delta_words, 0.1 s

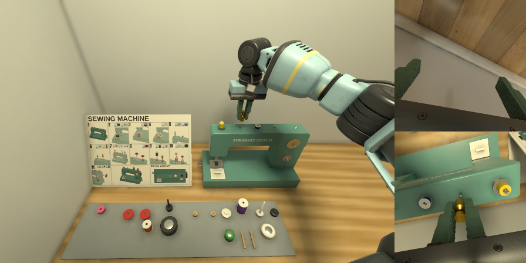R 160 326 516, 0 100 0, -100 0 -2, 14. L -335 1025 -209, -12 99 0, 26 3 -97, 110. Base. Head -15 38. Camera 1397, 0 61 79, 100 0 0

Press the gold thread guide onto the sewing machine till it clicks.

R down 6 close 7 L right 0 B500500500
